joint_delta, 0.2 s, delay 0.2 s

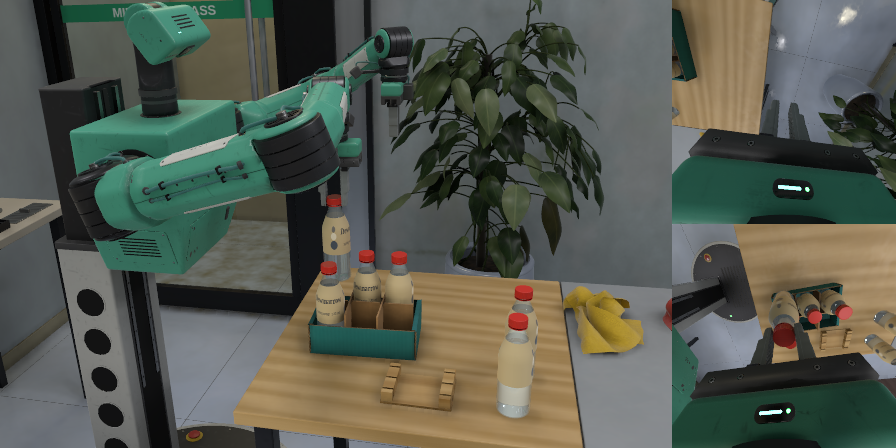R joints 108 16 -85 115 -71 91 7, 400 25 1062, 1 -1 -100, 100 6 1, 30. L joints 100 70 -71 114 106 -115 49, 464 384 1120, 0 0 -100, -1 100 0, 15. Torso joints 576. Base. Camera 724 -1222 1493, -23 91 -35, 97 24 -4

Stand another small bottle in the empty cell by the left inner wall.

R498536494517503501480494 L499502500501499501499500 T501 B500500500
